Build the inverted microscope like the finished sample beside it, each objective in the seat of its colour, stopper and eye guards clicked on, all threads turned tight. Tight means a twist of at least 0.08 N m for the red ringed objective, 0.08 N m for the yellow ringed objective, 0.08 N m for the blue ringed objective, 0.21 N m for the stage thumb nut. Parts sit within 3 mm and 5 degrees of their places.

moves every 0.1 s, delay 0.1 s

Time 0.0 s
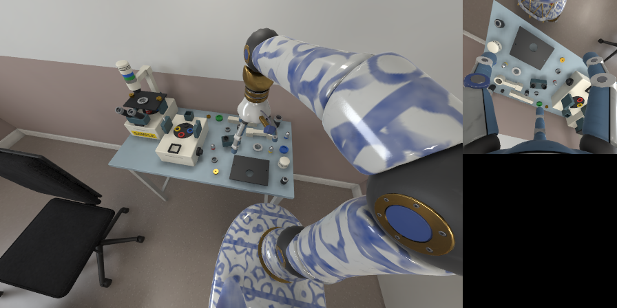C556 R514596341501600500402501519142t500418647i571541647m429541647e539527263

hold
B501503501
B503512502
B506523503
B509534505
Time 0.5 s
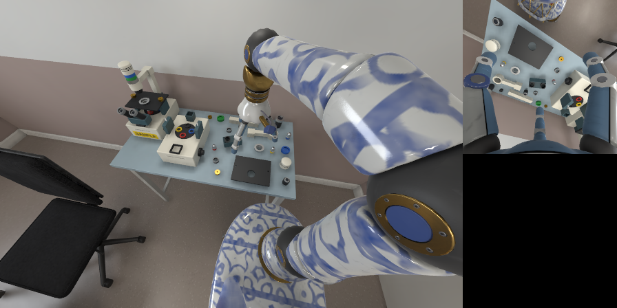C555 R514596341500600500402500519142t500418647i571541647m429541647e539527263

B512542507
B514549508
B514552509
B514553509
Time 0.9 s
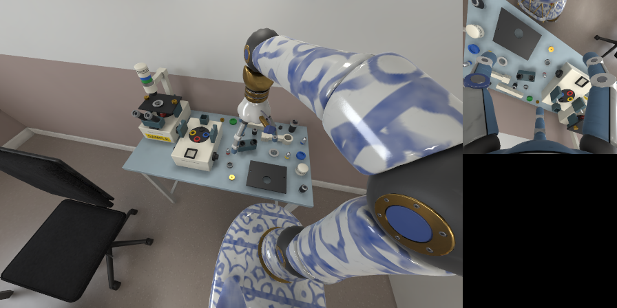C556 R514596341501600500402501519142t500418647i571541647m429541647e539527263

B514551508
B513547507
B510539507
B508530505
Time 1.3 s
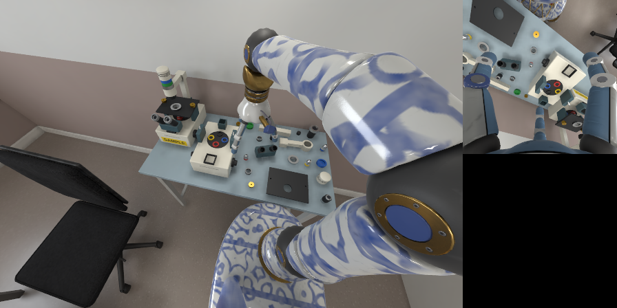C556 R515596341501600500402501519142t500418647i571541647m429541647e541527262

B505520503
B502509501
hold
hold
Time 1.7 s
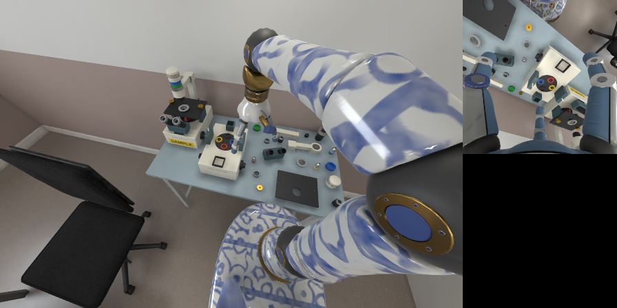C556 R515596341501600500402501519142t500418647i571541647m429541647e539527263

hold
hold
hold
R505503504500502500500
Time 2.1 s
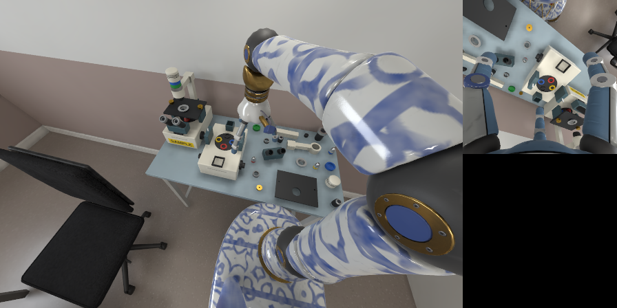C556 R514596341501600500402501519142t500418647i571541647m429541647e539527263

R512508508501505500500
R522514515501509500500
R531519522502513500500t500503500i498499500m502499500
R536523526502515500500t500508500i493496500m507496500
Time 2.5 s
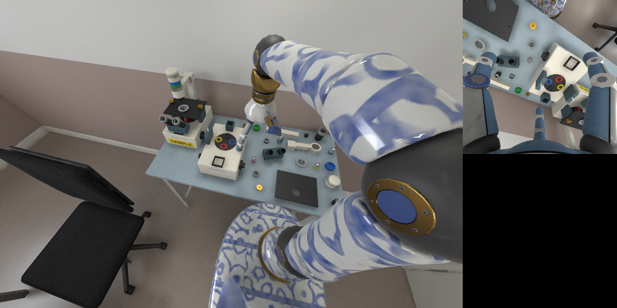C556 R522601346501600501404500529142t500418647i571541647m429541647e539527266

R538524526502516500500t500512500i490494500m510494500
R538524527503517499500t500510500i491495500m509495500
R538524527503517499500t500508500i491495500m509495500
R538524527503517500500t500506500i491495500m509495500
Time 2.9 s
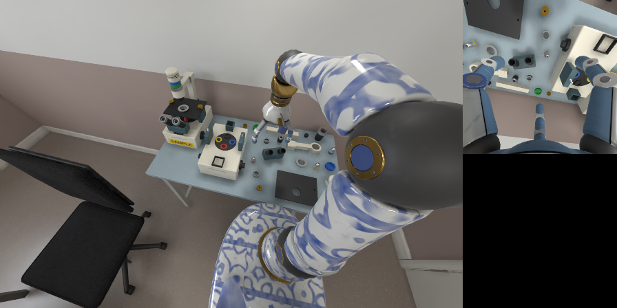C556 R538611357501600504414499552121t500431647i560534647m440534647e539529275

R539524527503516500500t500505500i491495500m509495500
R539524527503516499500t500505500i491495500m509495500
R539524527503517499500t500507500i491495500m509495500
R538524527503517500500t500508500i491494500m509495500
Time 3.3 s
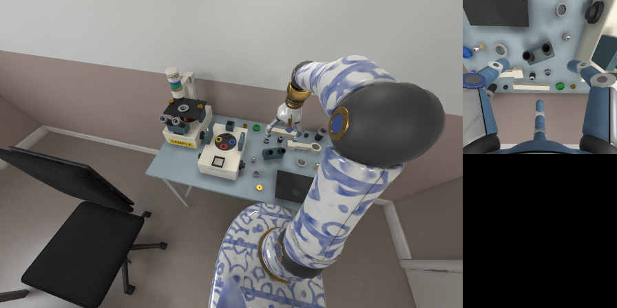C556 R555622369503600506430497571100t500439647i548528647m451528647e541532287

R538524528503516500500t500508500i490494500m510494500
R539525528503516500500t500508500i490494500m510494500
R538525527503516500500t500508500i489494500m510494500
R539524527504517500500t500508500i489494500m511494500
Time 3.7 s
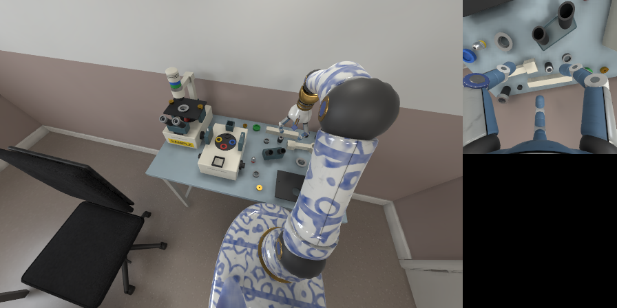C556 R572633381504600509449495586075t500449647i537521647m463521647e546539302

R538524527504517501500t500511499i489494499m511494499
R538524528503516501500t500512499i495497499m505497499
R539524528503516501500t500512500i496497500m505497500
R539525528504516501500t500511500
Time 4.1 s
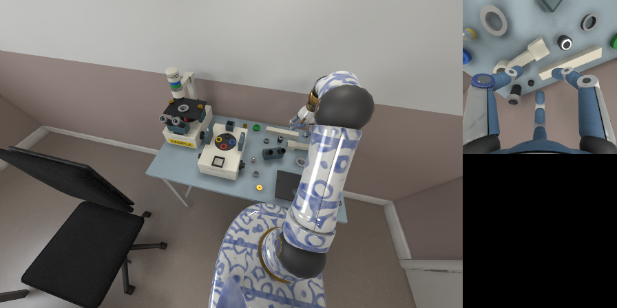C556 R591645394505599511475490596048t500465646i526515646m474515646e555554319

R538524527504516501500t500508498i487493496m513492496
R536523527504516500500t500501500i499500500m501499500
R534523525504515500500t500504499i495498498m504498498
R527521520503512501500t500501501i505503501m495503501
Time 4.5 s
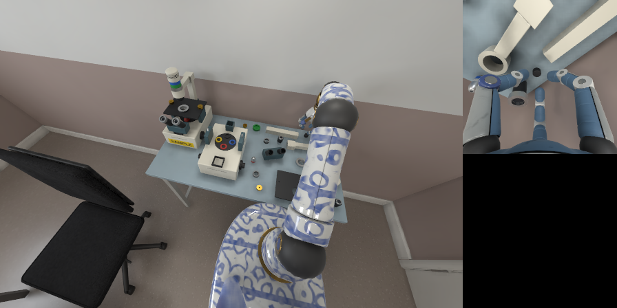C556 R606655404507599514496486599035t500471646i520512645m480511645e562566327

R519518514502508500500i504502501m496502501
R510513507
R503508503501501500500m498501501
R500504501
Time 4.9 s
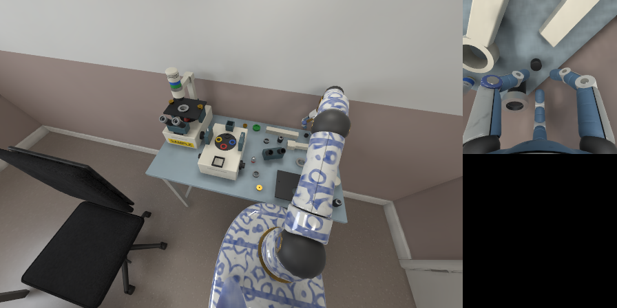C556 R613662409508599515506485599039t500472646i524514646m476513646e568578332

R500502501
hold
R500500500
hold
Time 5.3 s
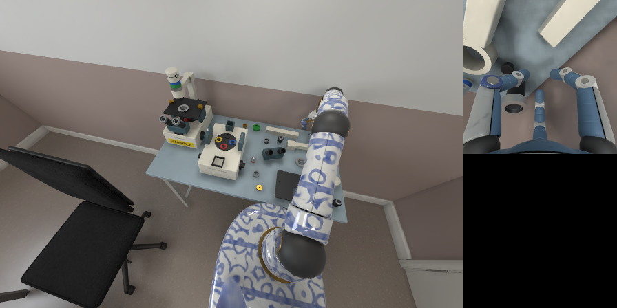C556 R613663409507599515507484599040t500472646i524514646m476514647e568579332

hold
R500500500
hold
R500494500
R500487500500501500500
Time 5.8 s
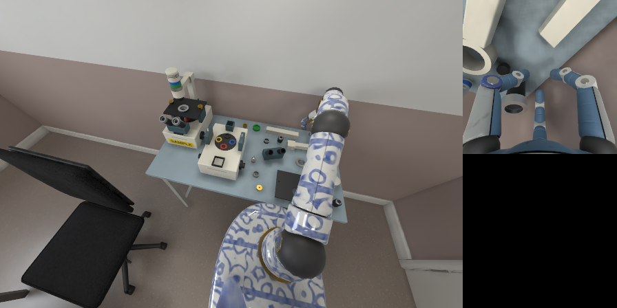C556 R613663409507599515506484599040t500472646i524514646m476514647e568579332

R501479498500504501500
R501474496499508502500
R503479493498515503500
R505489490498523504500
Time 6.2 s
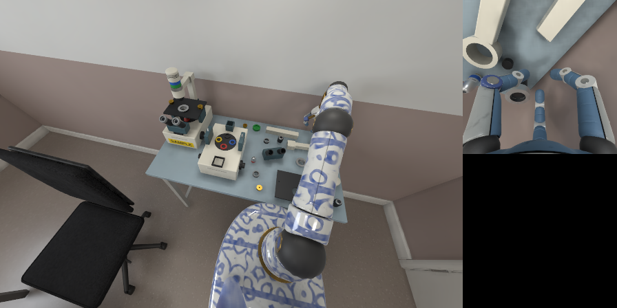C556 R613655408507599515513485598040t500472646i524514646m476514647e568576331

R507498487497528505500
R507503486497530505500
R507505486497532505500
R507505485496532505500
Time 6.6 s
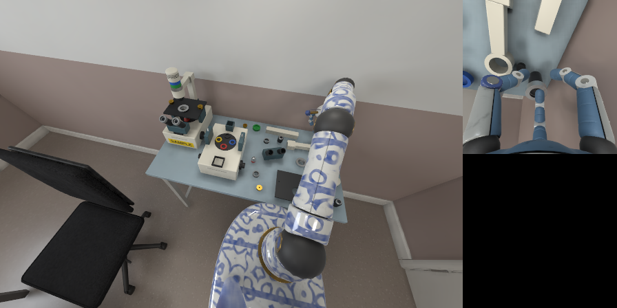C556 R616653403505599509551490585040t500472646i524514646m476514647e568576331

R507506487496530504500
R507508488496528503500
R504512491497520502500
R503516494498511501500
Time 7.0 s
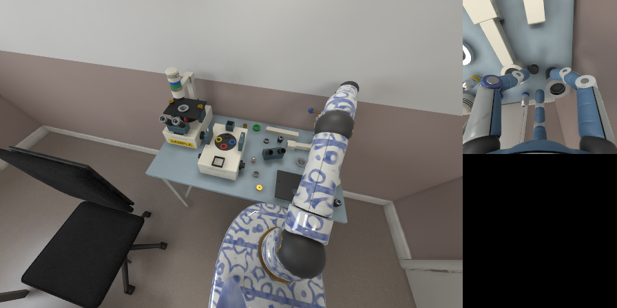C556 R619655397501600502585498553040t500472646i524514646m476514647e570579331

R501516497499505501500
R500510500
R500505500
R500503500
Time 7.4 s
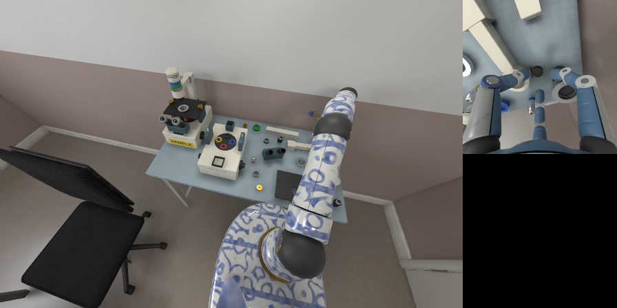C556 R619661395500600500590500544040t500472646i524514646m476514647e571582332

R500502500
hold
hold
R500507497e496501502
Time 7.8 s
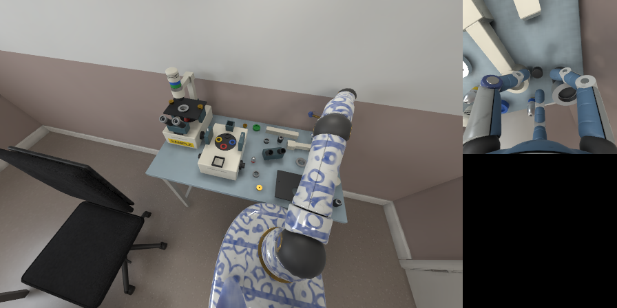C556 R619662395500600500590500544040t500472646i524514646m476514647e571582332

R501514495
R502518495
R501518496t500502500i498499500m502499500
R501515499t500506498i492496497m508496497
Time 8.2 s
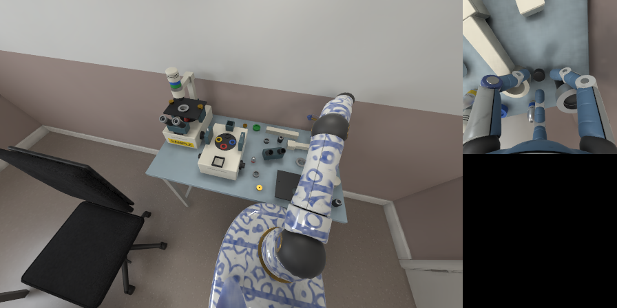C556 R620668394500600500590500544040t500472646i524514646m476514647e570583333

R500510500t500514495i482490492m518490492
Rt500499501i501500501m499501501
R500501499i507504504
R500500499500501500500t500498501i502501502m498501501
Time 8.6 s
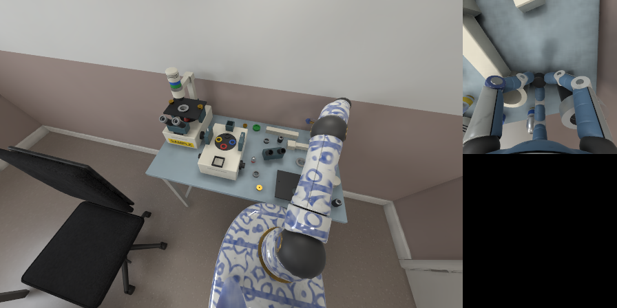C556 R620672394500600500590500544021t500480644i515509643m485509644e571585333

R500500500t500510497i488494495m512493495
Rt500518492i478487488m522487488
Rt500521489i474485482m526485483
Rt500516492i481489488m519489488
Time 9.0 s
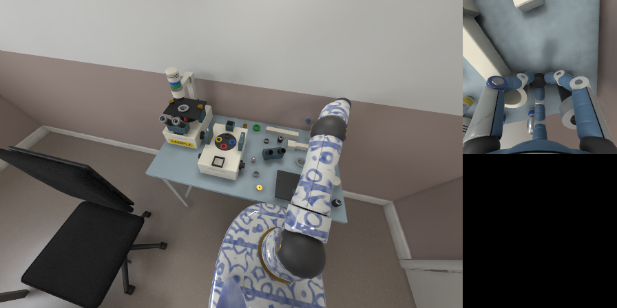C556 R620672393500600500590500543018t500481645i514508644m486508644e570585333

Ri481489488
Rt500516492i480489488m519489488
Rt500517491i480489487m520488487
Ri479488487
R500498500t500518491i479488486m521487486
R500493500t500518490i478488485
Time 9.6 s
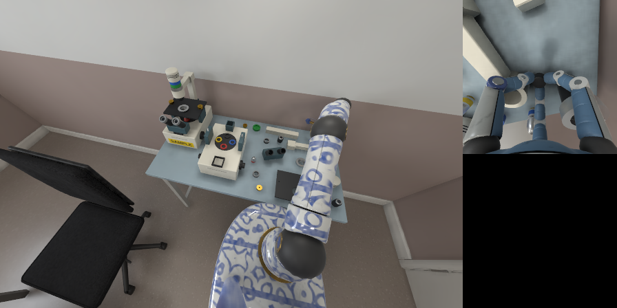C556 R620672393500600500590500543017t500482644i514508644m487508643e570585333

R497486500500499500500t500519490i478487485m522487485
R487479499500497500500i477487484
R476475498500495500500t500520489m523486484
R463478498500493500500i477486484
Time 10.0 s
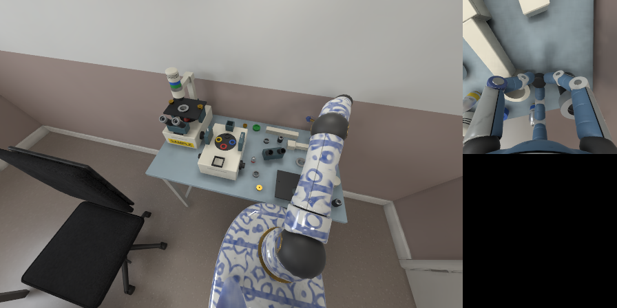C556 R617667393500600500589500545017t500482644i514508644m487508643e568580332

R453482498500491500500
R449484497499490500500
R450484497499490500500
R450485497499490500500
